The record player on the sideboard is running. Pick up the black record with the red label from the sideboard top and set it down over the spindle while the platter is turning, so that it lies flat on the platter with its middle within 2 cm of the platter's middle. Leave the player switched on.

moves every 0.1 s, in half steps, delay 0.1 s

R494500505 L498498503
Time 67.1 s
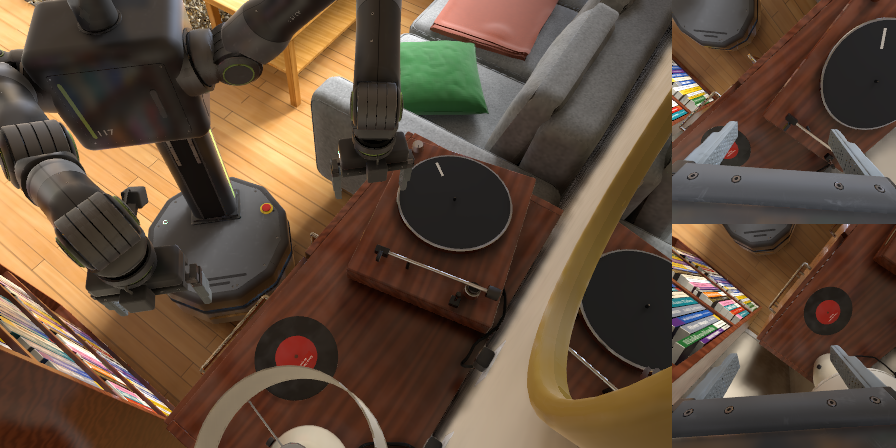C560 R435666311500600500599500515110e387637360 L512686373500600500599500515110e511608443

hold
hold
hold
R492500507
hold
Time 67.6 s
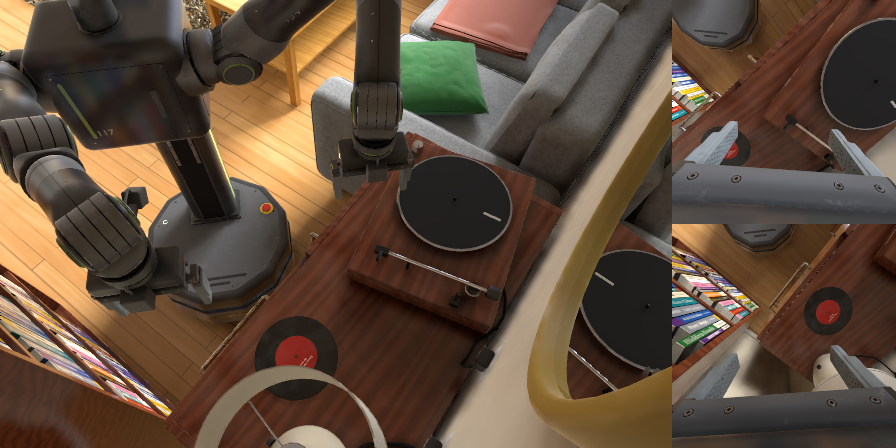C560 R435665311500600500599500515110e387636360 L512686373500600500599500515110e511608443

hold
hold
hold
hold
hold
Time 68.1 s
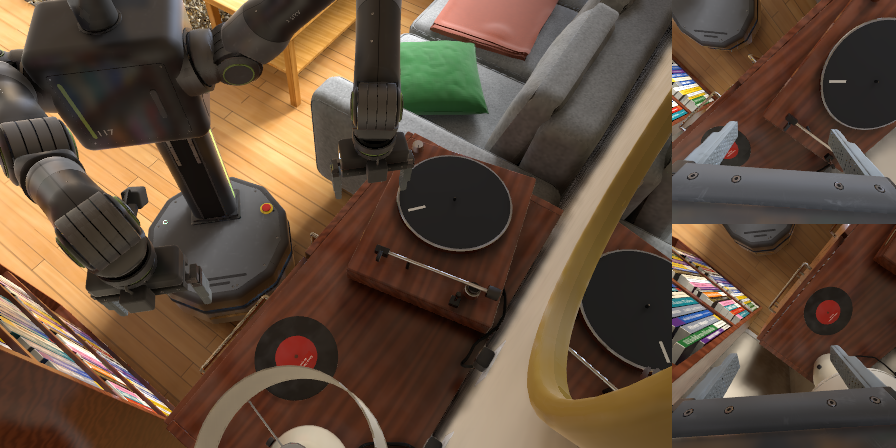C560 R435665311500600500599500515110e387636360 L512686373500600500599500515110e511608443

hold
hold
hold
hold
hold
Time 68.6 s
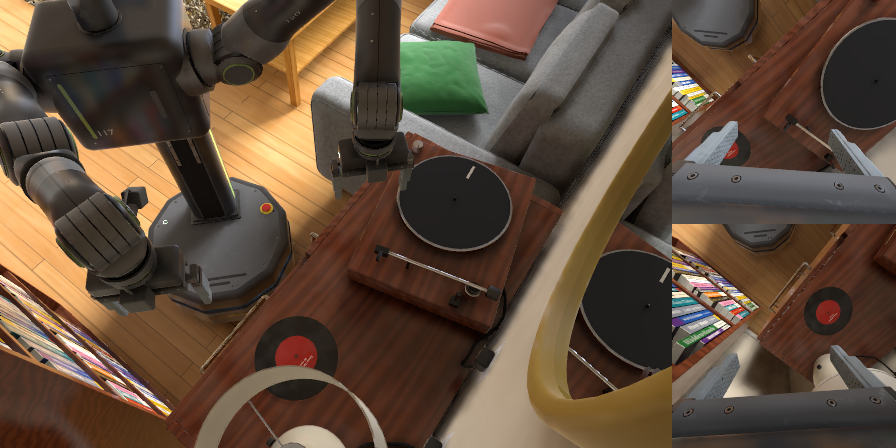C560 R435666311500600500599500515110e387636360 L512686373500600500599500515110e511608443

hold
hold
hold
hold
hold
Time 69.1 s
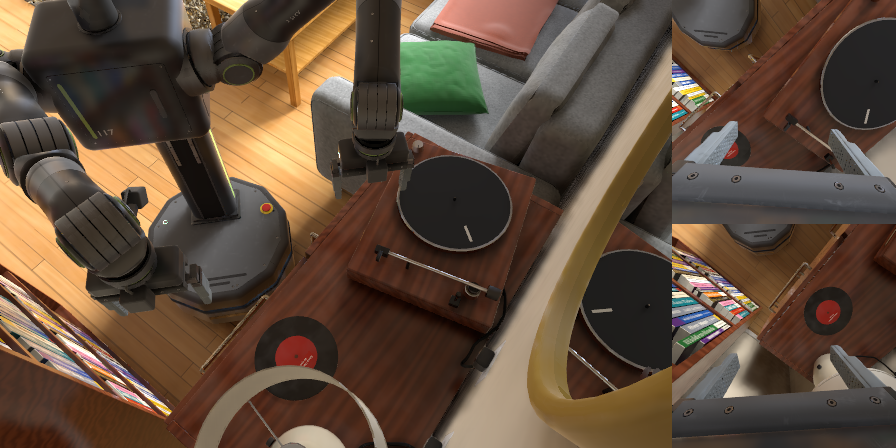C560 R435665311500600500599500515110e387636360 L512686373500600500599500515110e511608443

hold
hold
hold
hold
hold
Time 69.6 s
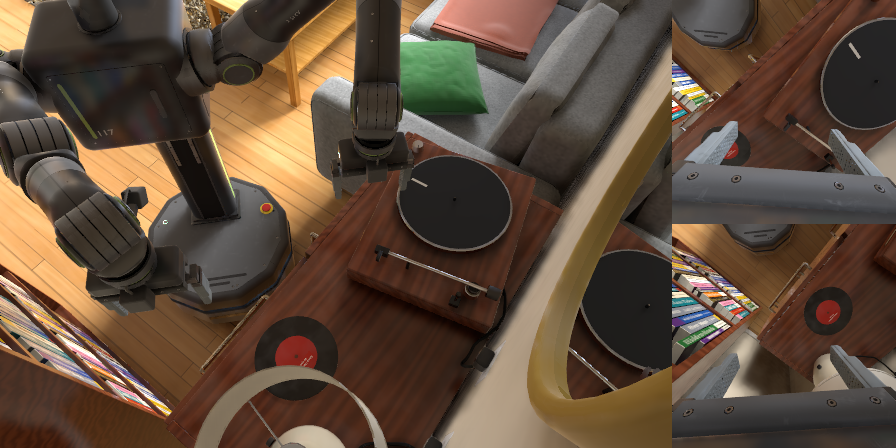C560 R435665311500600500599500515110e387636360 L512686373500600500599500515110e511608443

hold
hold
hold
hold
hold
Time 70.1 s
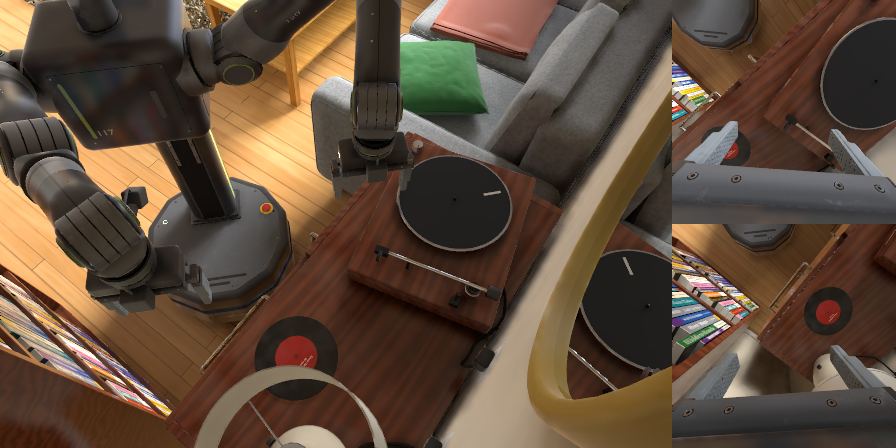C560 R435665311500600500599500515110e387636360 L512686373500600500599500515110e511608443

hold
hold
hold
hold
hold
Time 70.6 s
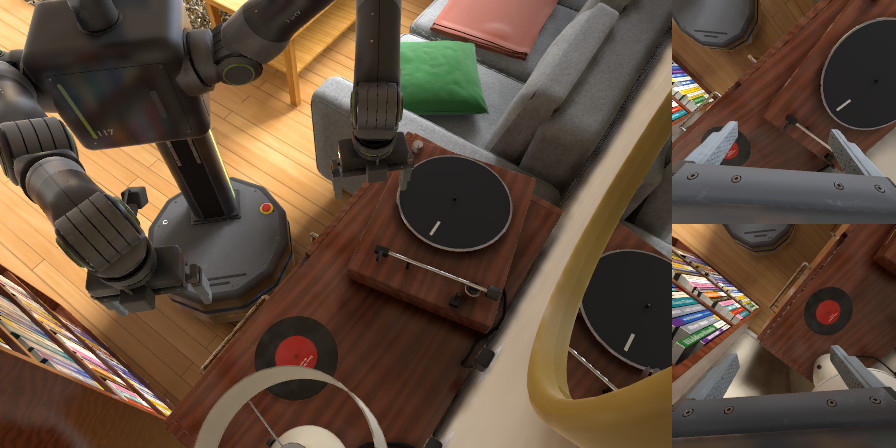C560 R435665311500600500599500515110e387636360 L512686373500600500599500515110e511608443

hold
hold
hold
hold
hold
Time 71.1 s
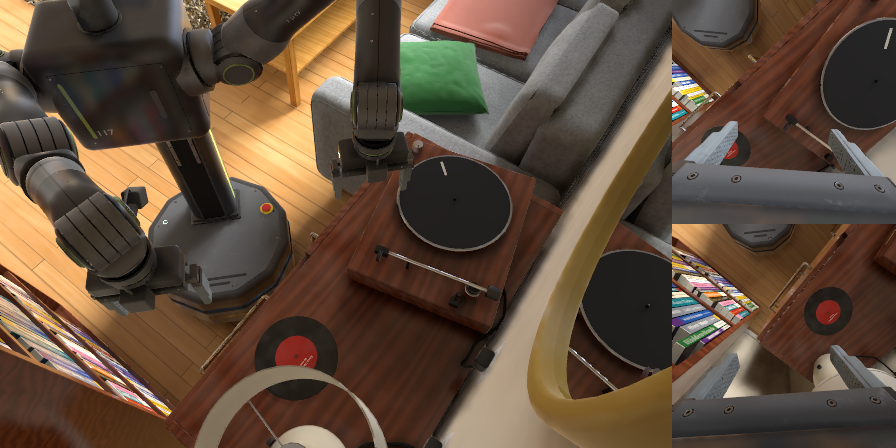C560 R435665311500600500599500515110e387636360 L512686373500600500599500515110e511608443

hold
R492496507e501500498 L498492503
R492486507e501490498 L498482503e499482494
R494474505e502474501 L498472503e499470494
R495462506e502460501 L496462505e498460493
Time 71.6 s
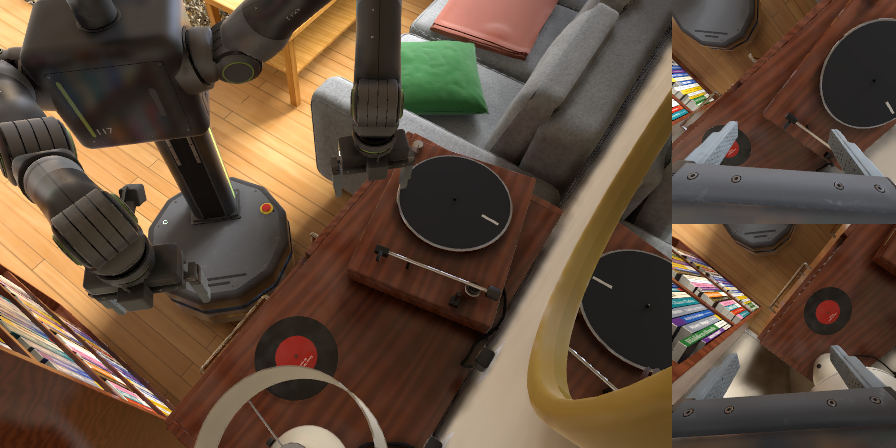C560 R435662311500600500599500515110e387634360 L512682373500600500599500515110e511605443

R495454506e502444507 L498452506e496454495
R494446508e504426515 L499444504e495452496
R492446507e502428514 L498444503e494450495
R492452507e502450504 L498452503e493452492
R494456505e500458500 L498454503e496454492
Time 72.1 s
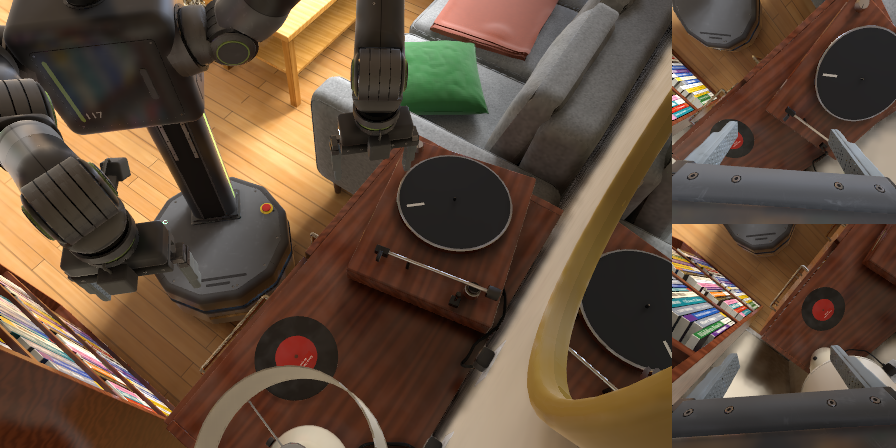C560 R435648311500600500599500515110e387617362 L513669373500600500599500515110e511592444

R494458505e500460500 L498454503e496454492
R494458505e501460498 L498456503e498454493
R492456507e502458501 L496454505e496454492
R494456508e500458500 L496454505e496454492
R492456507e500460500 L496454505e496454492
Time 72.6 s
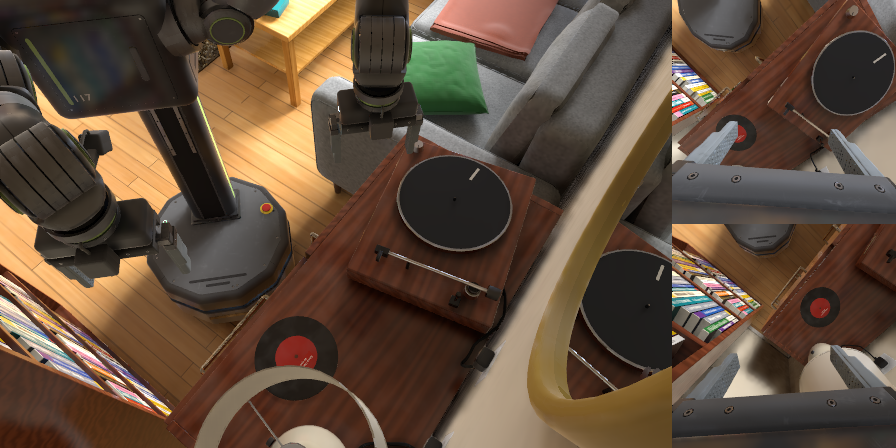C560 R435636311500600500599500515110e387605362 L513656373500600500599500515110e511580444

R492456507e502456501 L498454503e496452492
R492456507e500458500 L498454503e496452492
R492458507e500460500 L498454503e496454492
R492460507e500460500 L498456503e496454492
R492464507e501470496 L498462503e497456490
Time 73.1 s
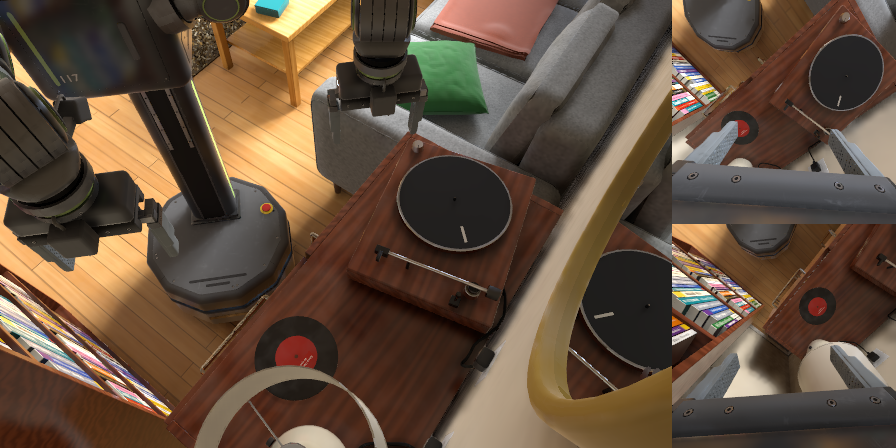C560 R435624311500600500599500515110e387593362 L513644373500600500599500515110e511567444

R494472508e500492487 L496472505e498462489
R492486507e499500492 L496482505e499476492
L498492503
R492500507
hold
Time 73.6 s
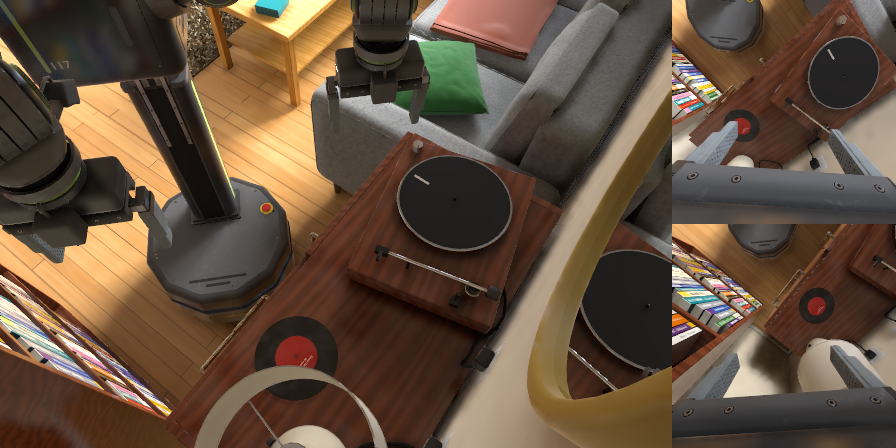C560 R435620310500600500599500515110e387591360 L512640373500600500599500515110e511562443

hold
hold
hold
hold
hold
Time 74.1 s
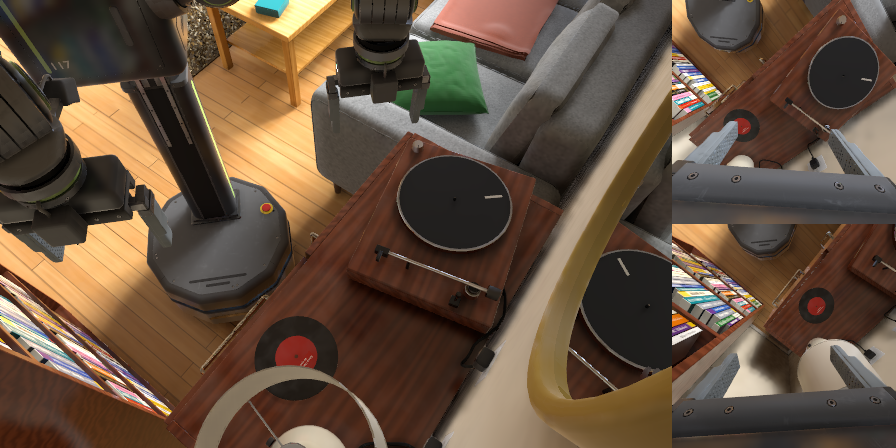C560 R435620310500600500599500515110e387591360 L512640373500600500599500515110e511562444

hold
hold
hold
hold
hold
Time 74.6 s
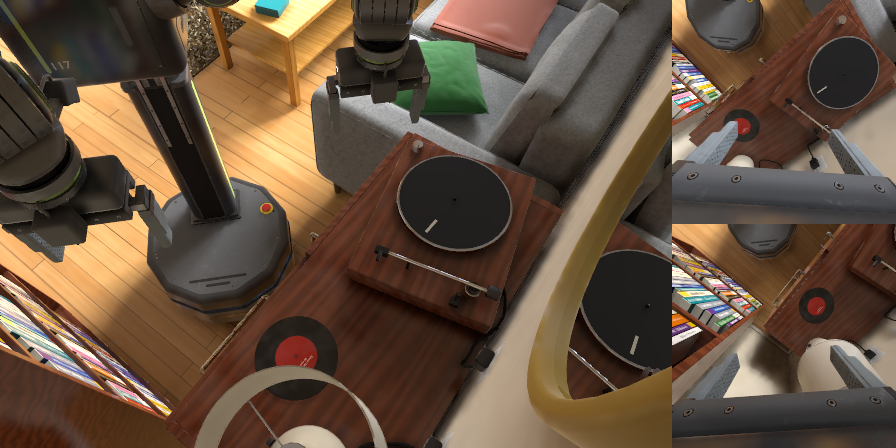C560 R435620310500600500599500515110e387591360 L512640373500600500599500515110e511562444

hold
hold
hold
hold
hold
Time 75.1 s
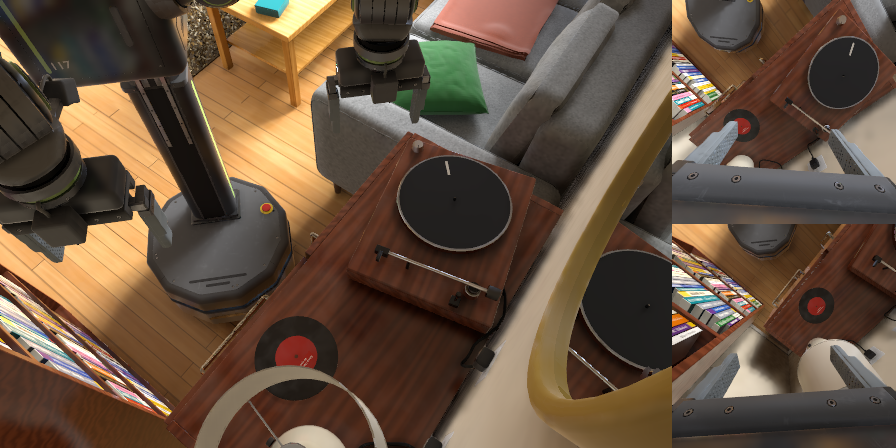C560 R435620310500600500599500515110e387591360 L512640373500600500599500515110e511562444

hold
hold
hold
hold
hold
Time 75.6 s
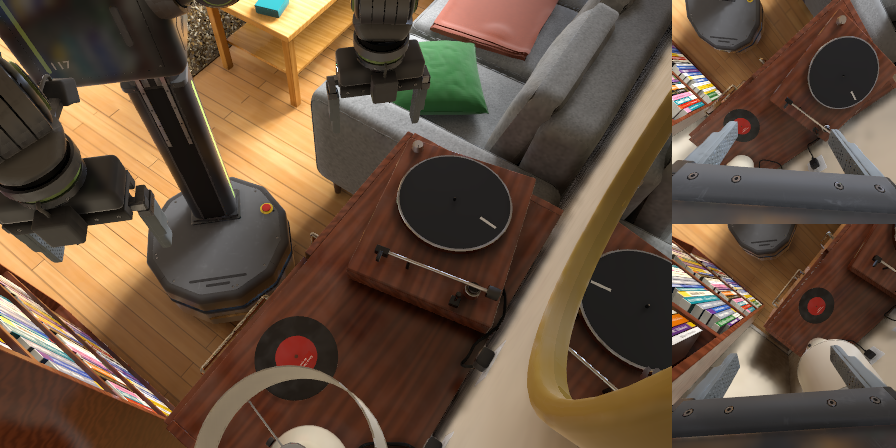C560 R435620310500600500599500515110e387591360 L512640373500600500599500515110e511562444

hold
hold
hold
hold
hold
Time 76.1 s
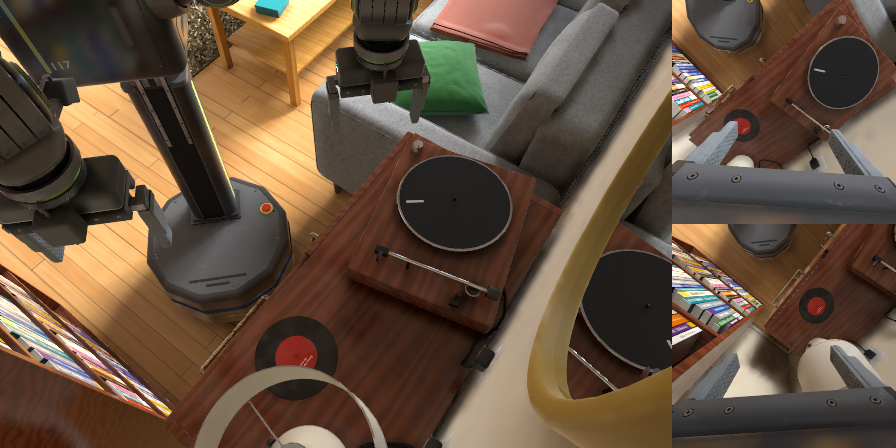C560 R435620310500600500599500515110e387591360 L512640373500600500599500515110e511562444

hold
hold
hold
hold
hold
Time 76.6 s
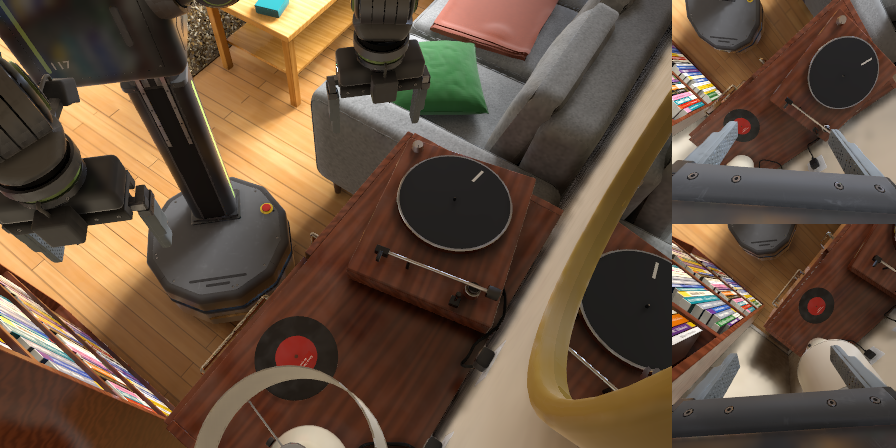C560 R435620310500600500599500515110e387591360 L512640373500600500599500515110e511562444

hold
hold
hold
hold
hold
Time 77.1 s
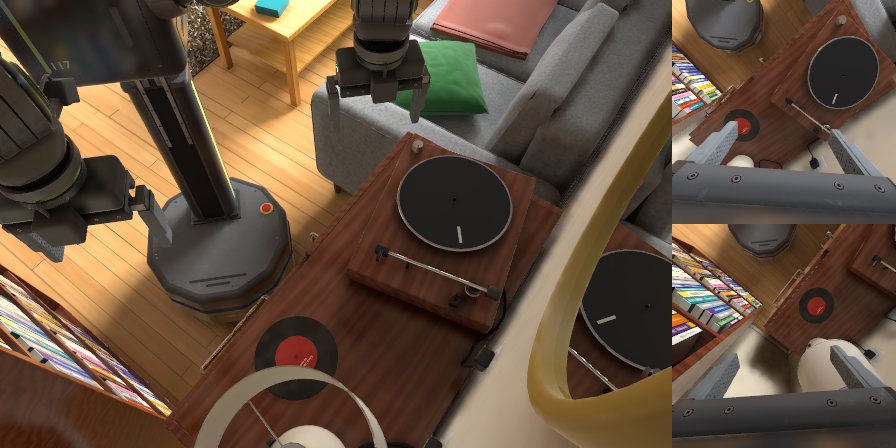C560 R435620310500600500599500515110e387591360 L512640373500600500599500515110e511562444

hold
hold
hold
hold
hold
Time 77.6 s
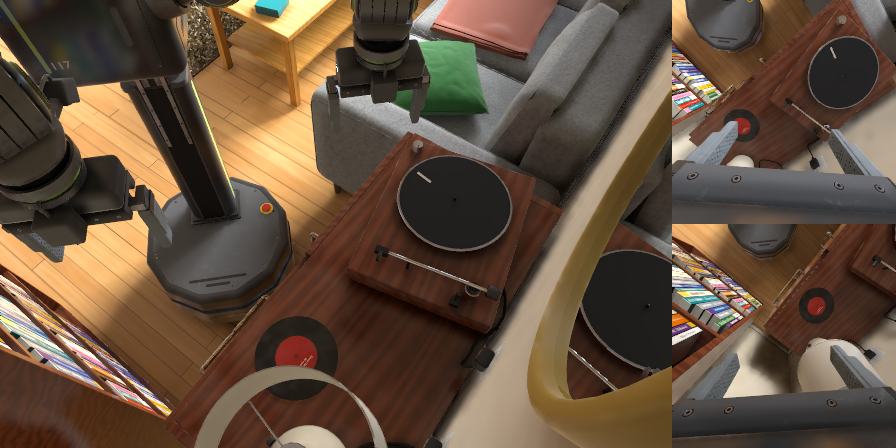C560 R435620310500600500599500515110e387591360 L512640373500600500599500515110e511562444

hold
hold
hold
hold
hold
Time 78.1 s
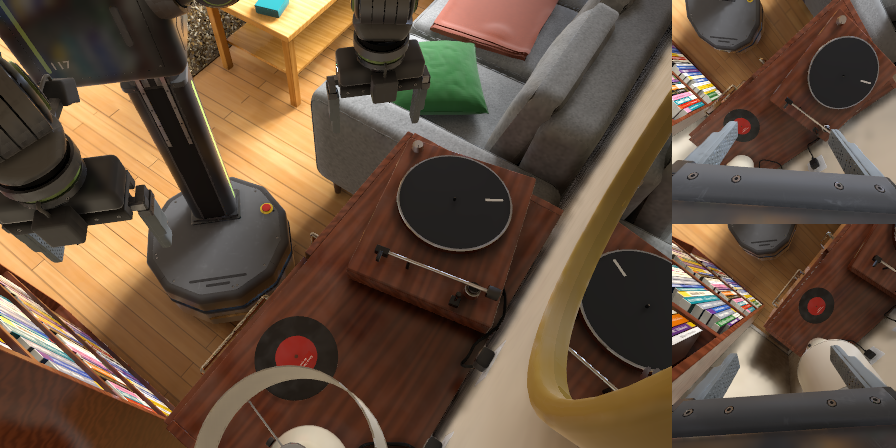C560 R435620310500600500599500515110e387591360 L512640373500600500599500515110e511562444

hold
hold
hold
hold
hold
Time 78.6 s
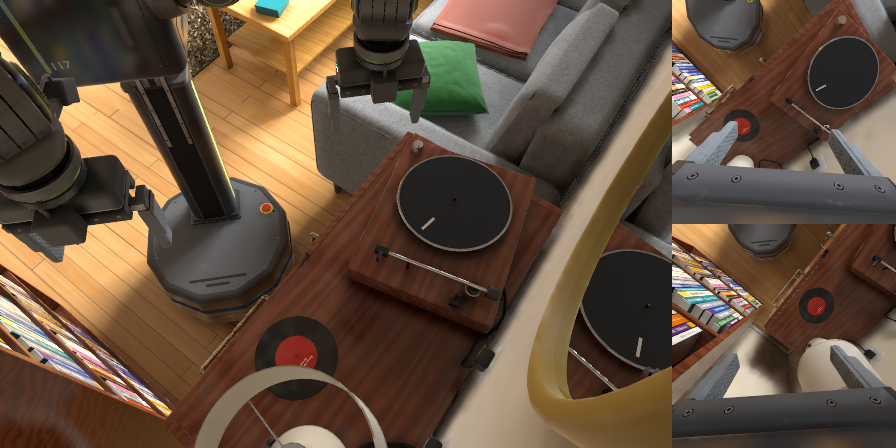C560 R435620310500600500599500515110e387591360 L512640373500600500599500515110e511562444

hold
hold
hold
hold
hold
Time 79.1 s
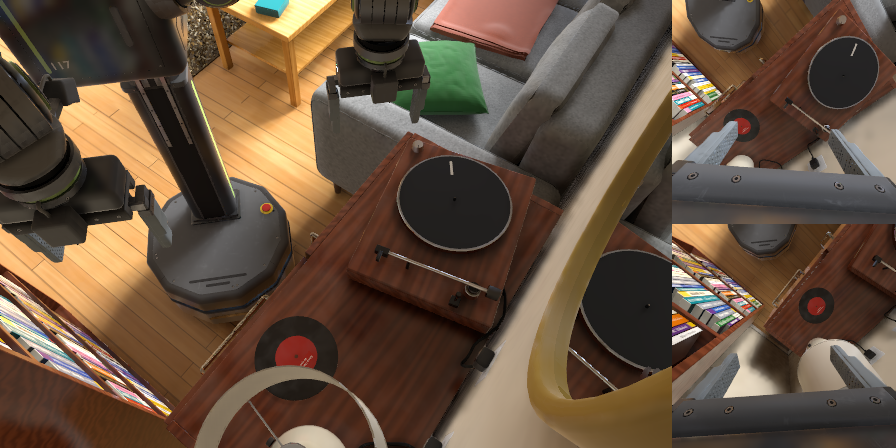C560 R435620310500600500599500515110e387591360 L512640373500600500599500515110e511562444

hold
hold
hold
hold
hold
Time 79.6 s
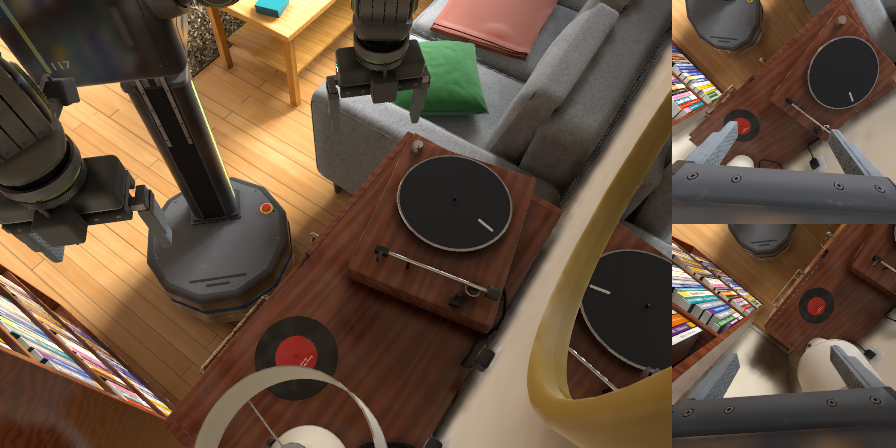C560 R435620310500600500599500515110e387591360 L512640373500600500599500515110e511562444

hold
hold
hold
hold
hold
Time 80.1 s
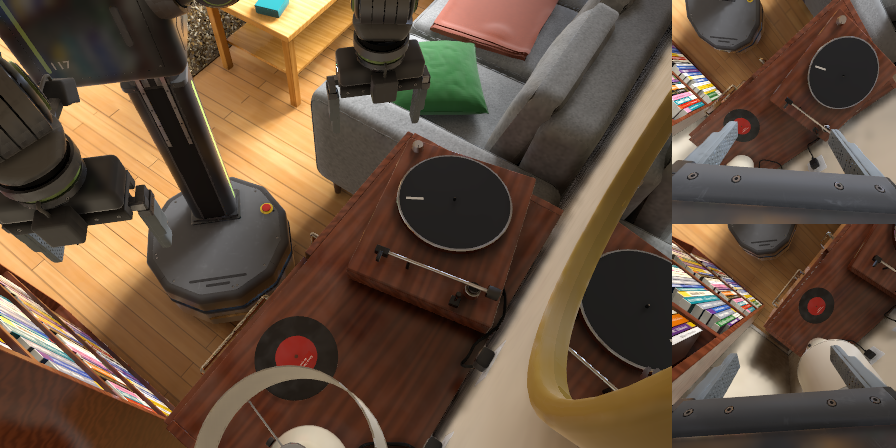C560 R435620310500600500599500515110e387591360 L512640373500600500599500515110e511562444

hold
hold
hold
hold
hold
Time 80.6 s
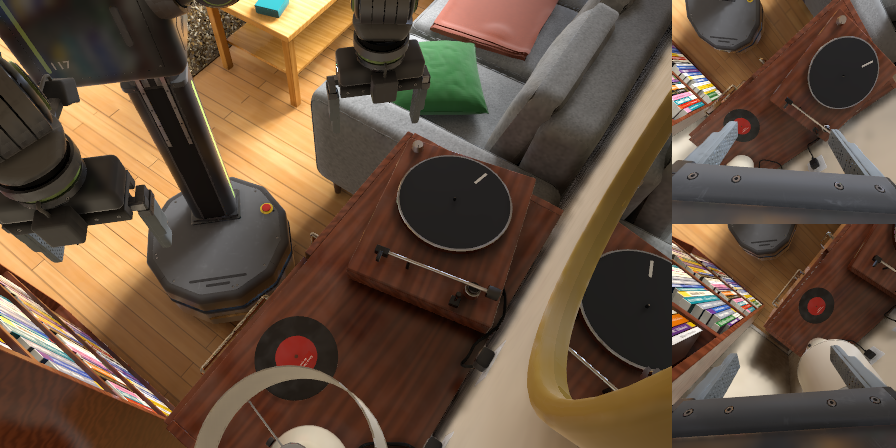C560 R435620310500600500599500515110e387591360 L512640373500600500599500515110e511562444

hold
hold
hold
hold
hold
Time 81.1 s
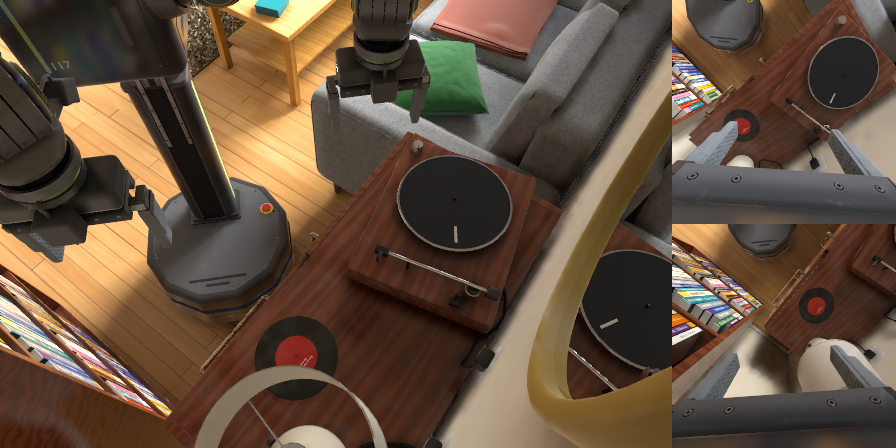C560 R435620310500600500599500515110e387591360 L512640373500600500599500515110e511562444

hold
hold
hold
hold
hold
